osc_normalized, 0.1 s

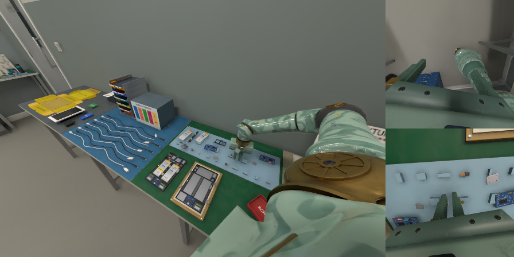R 309 -540 947, 0 1 -100, 85 53 0, 13. L 299 398 1162, 0 0 -100, 0 -100 0, 110. Base. Camera 95 -53 1529, 62 -48 -62, -62 -79 0

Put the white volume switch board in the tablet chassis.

[0.011, -0.064, -0.028, 0.000, 0.005, -0.072, 0.76, 0.000, 0.000, 0.000, 0.000, 0.000, 0.000, -1.00, 0.000, 0.000, 0.000]
